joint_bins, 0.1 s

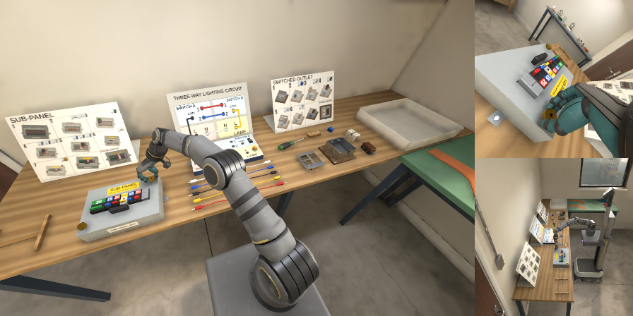R joints -16 58 20 53 20 56 -75, 539 335 84, -1 0 -100, 1 100 0, 17, tips 12 24 104, 20 53 105, 6 55 105. Torso joints 560. Base. Camera 15 134 681, 64 -22 -74, -32 -95 0

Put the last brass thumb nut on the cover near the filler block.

128 128 128 128 128 128 128 7 128 128 128 128 129 127 128 128 128 128 128 128 128
